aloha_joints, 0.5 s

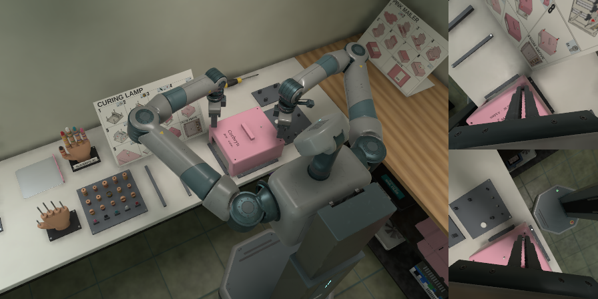R joints 96 34 -83 139 -78 94 -127, 388 -124 151, 0 -1 -100, -79 61 0, 7. L joints 103 27 -100 105 -80 83 140, 572 85 128, 0 -1 -100, 89 -45 0, 8. Torso joints 626. Base. Camera -354 589 1464, 49 -30 -82, -47 -88 4
[1.791, 0.468, -1.739, 1.832, -1.399, 1.451, 2.440, 0.06, 1.681, 0.601, -1.441, 2.424, -1.369, 1.635, -2.218, 0.06, 0.626, 0.000, 0.000, 0.000]

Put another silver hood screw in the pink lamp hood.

[1.791, 0.469, -1.739, 1.832, -1.399, 1.452, 2.440, 0.00, 1.664, 0.594, -1.446, 2.431, -1.393, 1.625, -2.228, 0.00, 0.626, 0.000, 0.000, 0.000]
